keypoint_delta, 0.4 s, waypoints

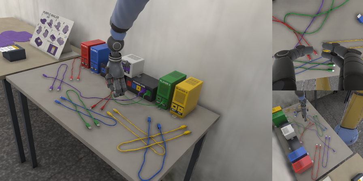R -48 578 972, 4 100 5, 55 2 -83, 22, tips 0 -23 159, 15 22 160, -15 22 160. Base. Camera 673, 5 50 87, 99 -11 0

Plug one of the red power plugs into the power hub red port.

R472508494482501473505499514t500499500i500500500m500500500 B500500500
